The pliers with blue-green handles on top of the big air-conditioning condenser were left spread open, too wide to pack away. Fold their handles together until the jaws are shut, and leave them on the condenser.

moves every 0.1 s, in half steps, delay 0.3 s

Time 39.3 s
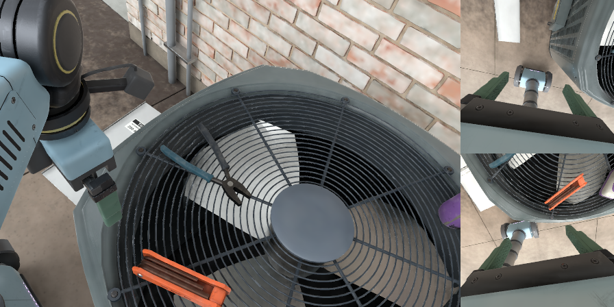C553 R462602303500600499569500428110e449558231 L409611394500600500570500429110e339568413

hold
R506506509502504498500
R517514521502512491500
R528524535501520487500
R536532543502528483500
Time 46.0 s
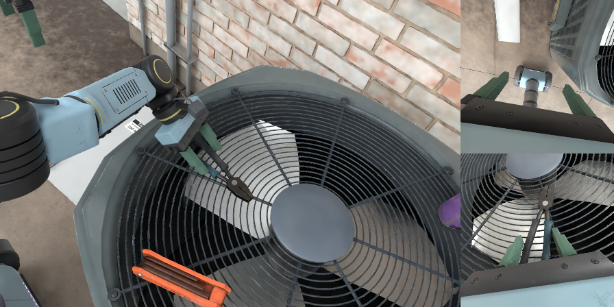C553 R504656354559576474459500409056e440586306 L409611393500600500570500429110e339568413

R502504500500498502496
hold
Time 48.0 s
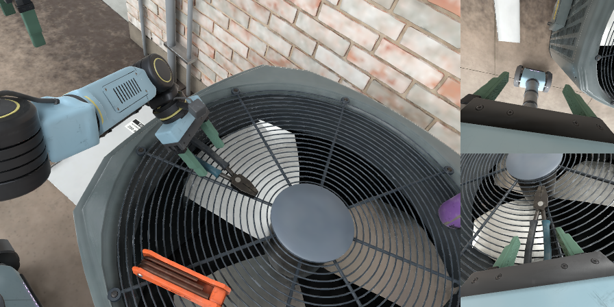C553 R504656354559576473459500409073e440586306 L409611394500600500570500429110e339568413

R494436493500500502500
R485418487
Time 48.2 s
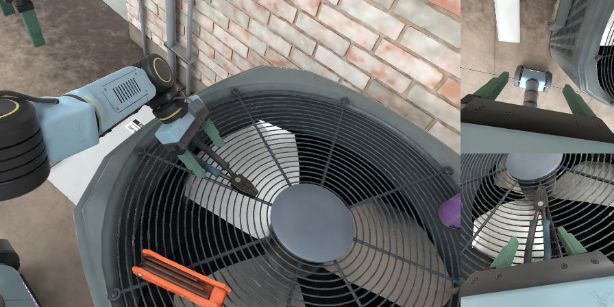C553 R504655354559576473459500409094e441585305 L409611394500600500570500429110e339568413

R479420482
R475434481
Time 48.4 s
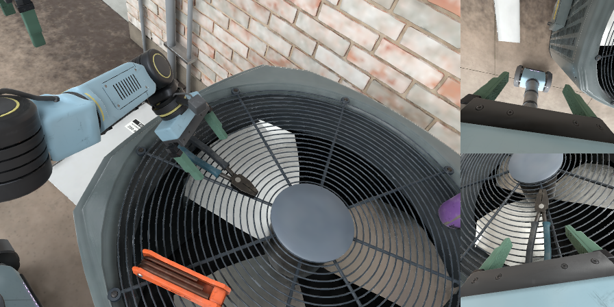C553 R504650354559576474460500408110e444580303 L409611394500600500570500429110e339568413

R480454484
R487472489
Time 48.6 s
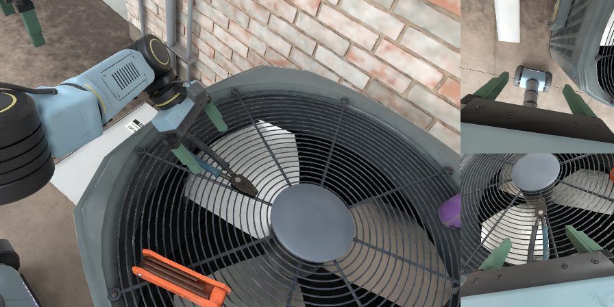C553 R502640352559576474460500408110e447574298 L409611394500600500570500429110e339568413

R492488494
hold
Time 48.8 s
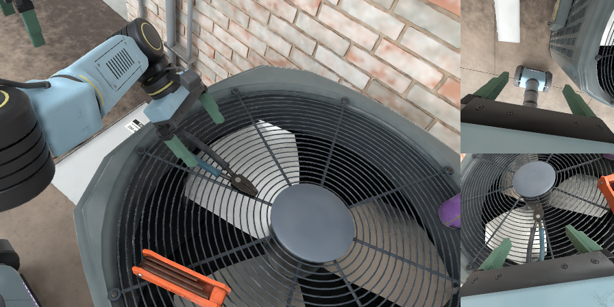C553 R499634350559576474460500408110e449570294 L409611394500600500570500429110e339568413

hold
hold
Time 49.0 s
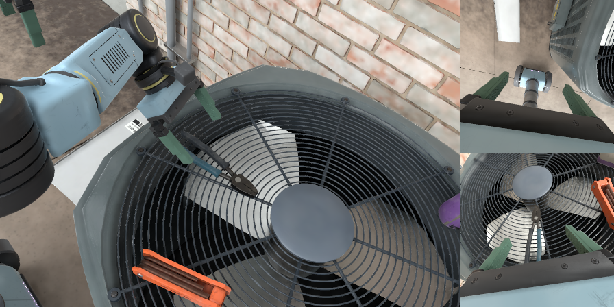C553 R498631349559576474460500408110e449569293 L409611394500600500570500429110e339568413

hold
hold
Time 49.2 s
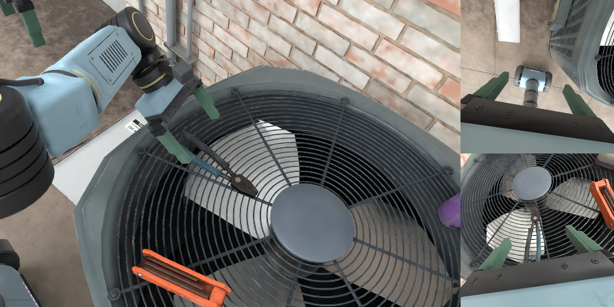C553 R498631349559576474459500409110e449569293 L409611394500600500570500429110e339568413

hold
hold
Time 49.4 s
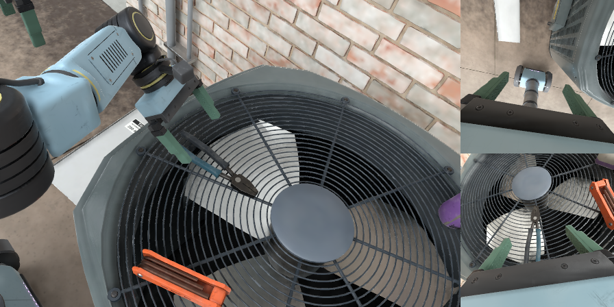C553 R498631349559576474459500409110e449569293 L409611394500600500570500429110e339568413

hold
hold
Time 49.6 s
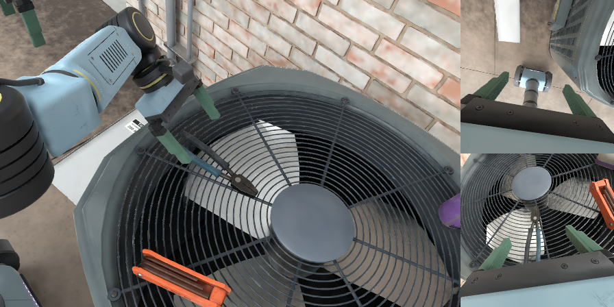C553 R498631349559576474459500409110e449569293 L409611394500600500570500429110e339568413

hold
hold
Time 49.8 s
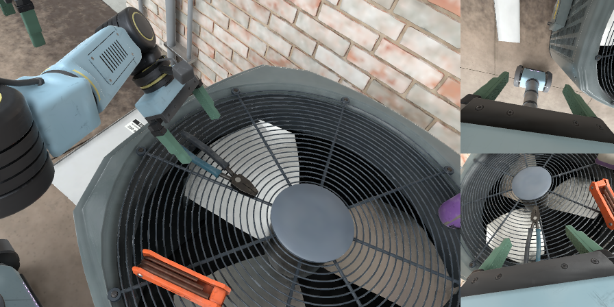C553 R498631349559576474459500409110e449569293 L409611394500600500570500429110e339568413

done
